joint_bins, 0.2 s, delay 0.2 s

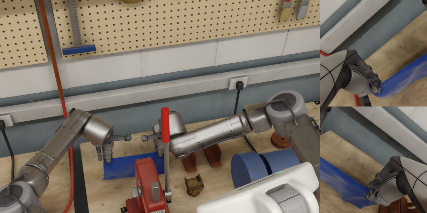R joints 85 29 -99 90 53 -62 98, 714 17 126, -9 2 -100, 99 -5 -9, 0, tips 17 40 135, 25 53 135, 6 54 136, -11 51 131. L joints 61 48 -57 77 -123 66 -143, 729 203 128, -12 2 -99, -99 6 12, 0, tips 17 -41 136, 25 -55 136, 7 -54 136, -11 -51 132. Torso joints 868. Camera -197 246 1185, 72 -18 -67, -24 -97 0

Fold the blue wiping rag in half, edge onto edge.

128 128 128 128 128 128 128 0 128 128 128 128 128 128 128 128 128 128 128 128 128 128 128 128 128 128 128 0 128 128 128 128 128 128 128 128 128 128 128 128 128
